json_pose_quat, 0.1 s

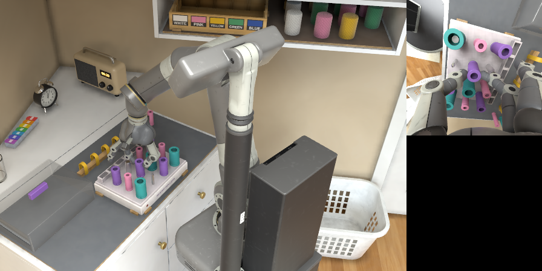R 501 39 937, 5 3 -100, 91 42 6, 25, tips 0 -26 175, 30 94 176, 0 22 178, -30 94 176. Base. Camera -505 680 1986, 57 -53 -62, -68 -74 1
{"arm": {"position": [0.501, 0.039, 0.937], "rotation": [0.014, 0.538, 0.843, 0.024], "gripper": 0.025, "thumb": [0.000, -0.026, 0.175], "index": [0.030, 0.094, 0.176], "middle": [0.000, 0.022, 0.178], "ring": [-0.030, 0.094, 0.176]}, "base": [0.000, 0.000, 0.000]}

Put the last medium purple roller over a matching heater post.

{"arm": {"position": [0.501, 0.039, 0.924], "rotation": [0.016, 0.538, 0.843, 0.025], "gripper": 0.011, "thumb": [0.000, -0.025, 0.175], "middle": [0.000, 0.021, 0.177]}}
